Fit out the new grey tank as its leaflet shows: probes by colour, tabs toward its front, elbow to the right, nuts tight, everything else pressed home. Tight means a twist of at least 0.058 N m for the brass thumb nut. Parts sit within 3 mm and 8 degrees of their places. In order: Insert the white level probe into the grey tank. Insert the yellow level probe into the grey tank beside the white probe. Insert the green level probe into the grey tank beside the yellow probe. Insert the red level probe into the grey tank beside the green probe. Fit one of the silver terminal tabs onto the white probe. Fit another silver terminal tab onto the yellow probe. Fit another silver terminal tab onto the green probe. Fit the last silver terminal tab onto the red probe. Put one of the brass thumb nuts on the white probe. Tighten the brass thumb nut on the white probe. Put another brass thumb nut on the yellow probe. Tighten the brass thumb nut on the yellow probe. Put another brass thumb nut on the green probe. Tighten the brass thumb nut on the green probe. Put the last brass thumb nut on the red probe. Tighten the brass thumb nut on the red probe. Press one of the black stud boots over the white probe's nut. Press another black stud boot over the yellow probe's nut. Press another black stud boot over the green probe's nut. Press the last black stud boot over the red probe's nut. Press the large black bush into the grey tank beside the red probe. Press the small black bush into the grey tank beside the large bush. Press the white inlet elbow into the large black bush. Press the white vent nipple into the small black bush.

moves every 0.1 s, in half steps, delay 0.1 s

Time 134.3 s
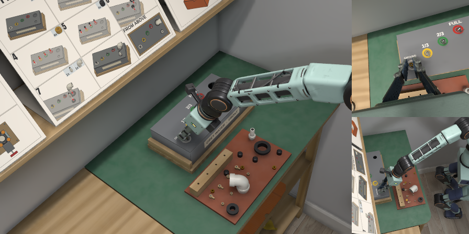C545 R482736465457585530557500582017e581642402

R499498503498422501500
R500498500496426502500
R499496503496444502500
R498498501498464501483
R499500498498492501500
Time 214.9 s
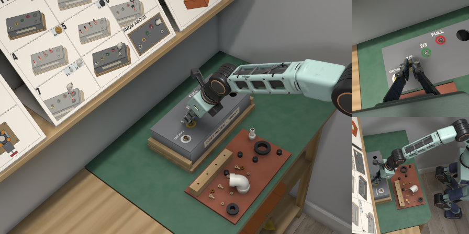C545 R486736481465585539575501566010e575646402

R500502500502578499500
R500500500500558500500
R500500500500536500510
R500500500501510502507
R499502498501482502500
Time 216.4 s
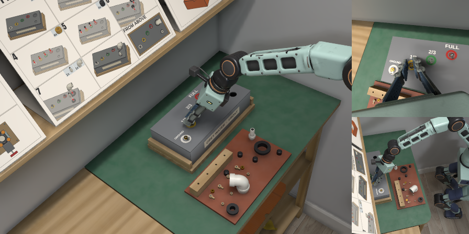C545 R486736481448585511521500598017e588647423

R500500500498468501500
R500500500498486501500
hold
hold
R500502500500512500483
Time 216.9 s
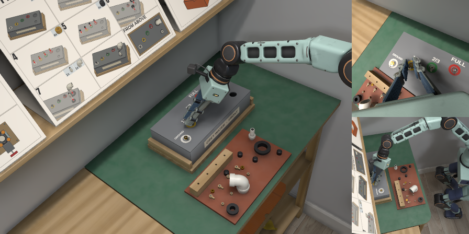C545 R486735481447585496493501600017e589652431

R500502500500526500500
R499500498500548500500
R500500500500568500500
R500500500499578498500
R500500500499584498500
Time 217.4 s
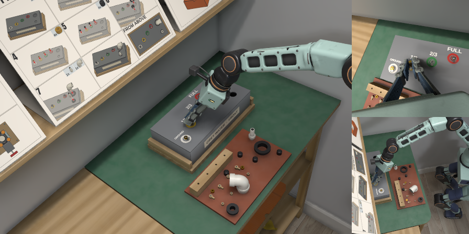C545 R486736481448585513526501596011e587646421

R500500500499588498500
R500500500500590500500
R500500500500588500500
R500498500500584500500
R500498500502572499500
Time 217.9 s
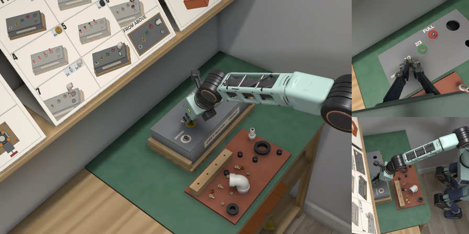C545 R486737481475585546588500547010e568650396

R500498500502550499500
R500498500501526502510
R500498500501498502506
R499500498500470500500
R502502499500446500500
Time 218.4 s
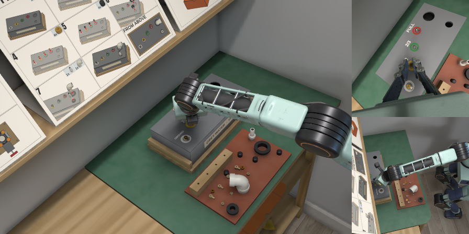C545 R486736481494585552599500511017e558659391

R502500499498428501500
R502500499498416501500
R500500500498412501500
R500500500500412500500
R498498501500412500500
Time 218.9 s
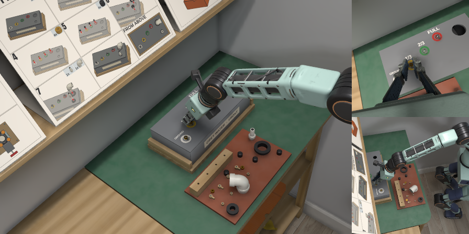C545 R486737481463585537571500570017e576646404

R498496501499414503500
R500496500497420503500
R500498500496434502500e522536573
R498500501498454501483
R497502499498480501500
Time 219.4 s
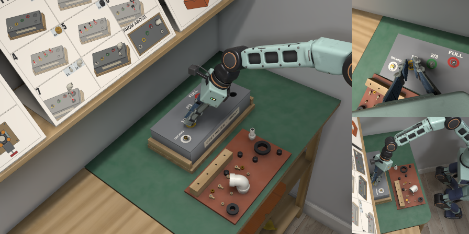C545 R487735481447585503505500600017e589650428

R501502502498510501500
R500502500500538500500
R502502499500560500500
R502504499500576500500
R502504499499584498500
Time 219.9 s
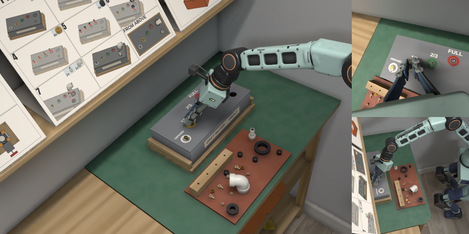C545 R486736481448585511521501598010e588647423

R500504500497586499500
R502504499497588499500
R502502499499590498500
R500502500500586500500
R500502500500580500500
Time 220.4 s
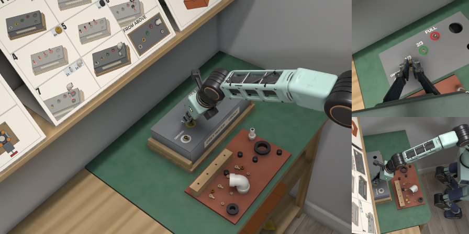C545 R486736482473585544585500552010e570649398

R500500500502558499500
R499500498502538499510
R499500498501510502507
R499500498501482502500
R502502499500454500500
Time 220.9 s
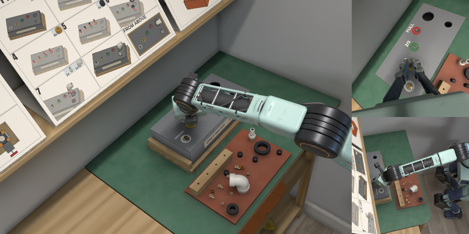C545 R486736481496585552600500509016e558660391

R501502502500434500500
R501500502498420501500
R499500498498414501500
R500498500498412501500
R500498500498412501500
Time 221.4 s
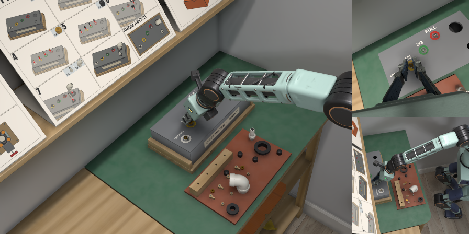C545 R486737481466585540576500565017e574647402

R500498500498412501500
R498496501499418503500e546522596
R498496501499428503500
R500500500496446502500
R501502502498470501483
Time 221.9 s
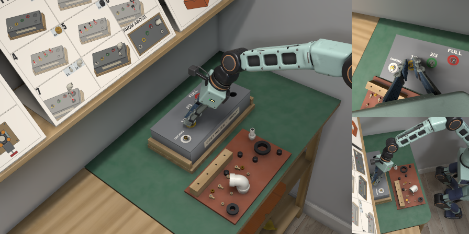C545 R486735481447585505510500600017e589649426

R500500500498498501500
R499500498498524501500
R500502500500552500500
R500502500500570500500
R500502500499582498500
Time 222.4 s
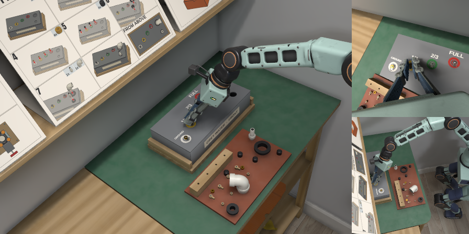C545 R486736481447585508516501599011e589648425

R500502500499584498500
R502502499499588498500
R502502499500590500500
R500502500500588500500
R500500500500582500500
